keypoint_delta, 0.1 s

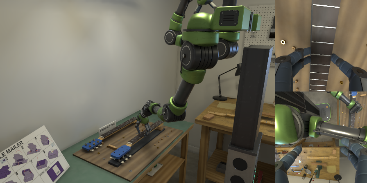R 415 -74 1384, 12 98 -13, -82 17 55, 90, tips 0 -54 146, 12 53 147, -12 53 147. L 43 724 1444, 1 100 1, -83 1 55, 39, tips 0 28 145, 12 -28 147, -12 -28 147. Base. Camera 1672, 0 27 96, 100 -1 0

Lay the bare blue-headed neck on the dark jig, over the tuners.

R500500500504499497497501502t500500500i500500500m500500500 L501506500512500492487500508t500478493i500519495m500520494 B500500500
